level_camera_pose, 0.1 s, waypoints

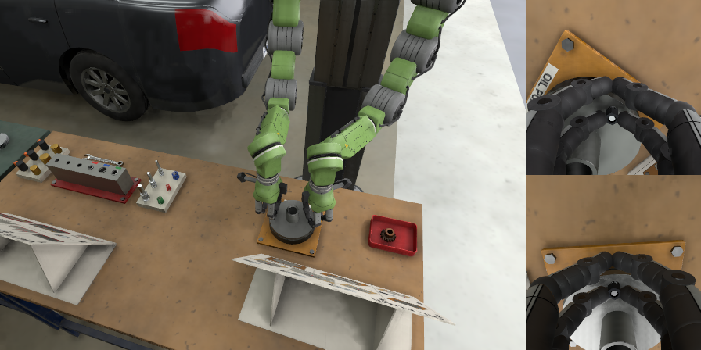R -15 822 565, 0 100 0, 32 0 95, 0, tips 19 -7 146, 18 6 146, -18 13 147, -18 -12 147. L 121 822 533, 0 100 0, 31 0 -95, 0, tips 18 5 146, 18 -8 146, -18 -13 147, -18 12 147. Base. Camera 885, -3 76 65, 100 4 0
R496705391500600500532500595000t500500500i500500500m500500500r500500500 L530706383500600500531500405000t500500500i500500500m500500500r500500500 B500500500

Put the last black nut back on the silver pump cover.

R497705393500600500565500576000t500503499i500495498m500494498r500506498 L531706382500600500495500400001t500498499i500504499m500506497r500494498
